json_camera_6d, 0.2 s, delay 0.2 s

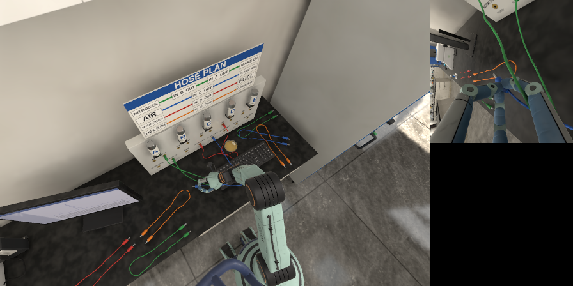R -84 239 1091, -78 37 51, 63 39 67, 3, tips 0 -5 142, 11 2 144, -11 2 145. Base. Camera 1216, 1 -46 -89
{"arm": {"position": [-0.084, 0.239, 1.091], "rotation": [-0.047, -0.845, 0.533, 0.626, 0.391, 0.675], "gripper": 0.003, "thumb": [0.000, -0.005, 0.142], "index": [0.011, 0.002, 0.144], "middle": [-0.011, 0.002, 0.145]}, "base": [0.000, 0.000, 0.000]}

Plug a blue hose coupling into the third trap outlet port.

{"arm": {"position": [-0.046, 0.157, 1.111], "rotation": [0.240, -0.797, 0.554, 0.579, 0.576, 0.578], "gripper": 0.000, "thumb": [0.000, -0.002, 0.140], "index": [-0.004, -0.001, 0.137], "middle": [0.003, -0.002, 0.137]}, "base": [0.000, 0.000, 0.000]}
